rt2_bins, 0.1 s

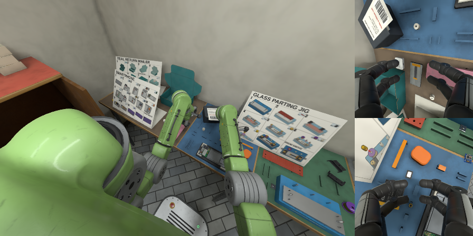R 562 -49 54, 8 -42 -90, -92 -39 10, 20, tips 18 -18 130, 18 18 131, -18 18 131, -18 -18 130. L 556 248 114, 44 0 -90, -90 0 -44, 59, tips 18 37 138, 18 -37 138, -18 -38 138, -18 38 138. Base. Camera 98 43 696, 54 35 -76, 54 -84 0

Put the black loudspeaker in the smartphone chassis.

0 132 123 126 124 122 114 215 128 128 128 128 128 128 128 128 128 128 128 128 128 128 128 128 128 128 136 128 128 128 128 128 128 128 128 128 128 128 128 128 128 128
